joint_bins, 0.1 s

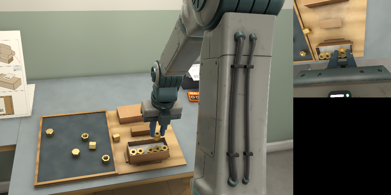R joints 10 27 4 122 -3 30 -3, 477 -53 900, 1 0 -100, -3 -100 0, 21. Torso joints 534. Base. Camera -36 171 1509, 72 -25 -65, -25 -96 9

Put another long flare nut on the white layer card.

130 128 129 129 128 126 125 31 128 128 128 128
